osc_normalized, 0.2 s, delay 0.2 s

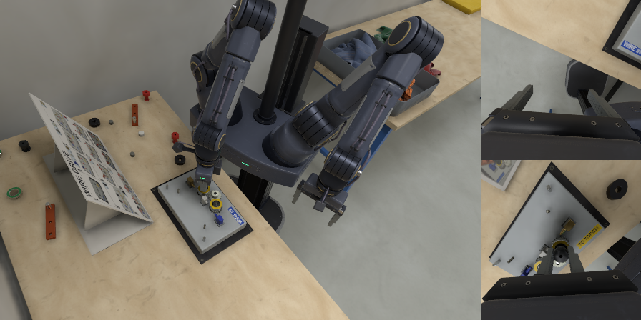R 337 5 936, 0 0 -100, -89 -46 0, 27. L 241 330 994, 0 0 -100, 0 -100 0, 110. Base. Camera 835 332 1791, -59 -26 -77, -56 82 15

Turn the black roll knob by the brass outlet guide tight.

[-0.005, -0.005, 0.000, 0.001, 0.001, 0.658, 0.33, 0.000, 0.000, 0.000, 0.000, 0.000, 0.000, -1.00, 0.000, 0.000, 0.000]
